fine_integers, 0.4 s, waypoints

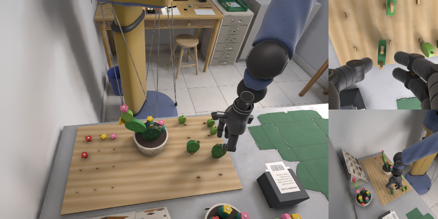R 556 -688 142, 1 0 -100, -17 98 0, 33, tips 0 -28 176, 15 27 178, -15 27 178. Base. Camera 411 -1127 740, -15 65 -75, 96 28 4
55631,-68813,14194,-2735,31219,4,3322,0,-2848,17604,1517,2716,17791,-1517,2730,17814,0,0,0

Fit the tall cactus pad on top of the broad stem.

55552,-68993,10775,-2846,31189,32,2632,0,-2599,17625,1517,2372,17789,-1517,2386,17812,-3,-1,-1
